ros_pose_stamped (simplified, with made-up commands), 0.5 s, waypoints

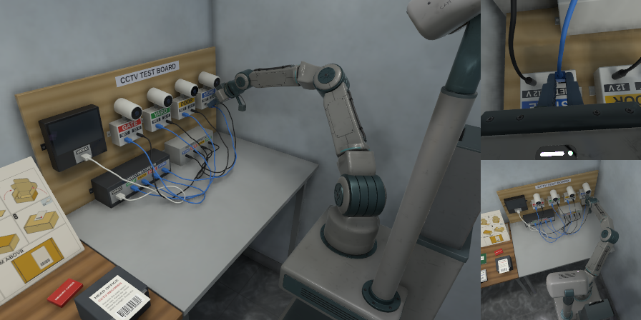R 794 -240 209, 78 2 -63, -2 100 0, 14. Base. Camera -84 785 717, 49 -71 -51, -81 -59 3
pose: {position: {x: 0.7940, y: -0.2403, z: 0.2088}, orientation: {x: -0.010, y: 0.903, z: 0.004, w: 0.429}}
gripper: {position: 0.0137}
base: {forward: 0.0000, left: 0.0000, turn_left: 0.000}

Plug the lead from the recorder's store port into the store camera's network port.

pose: {position: {x: 0.8115, y: -0.2385, z: 0.2091}, orientation: {x: -0.010, y: 0.903, z: 0.004, w: 0.430}}
gripper: {position: 0.0004}
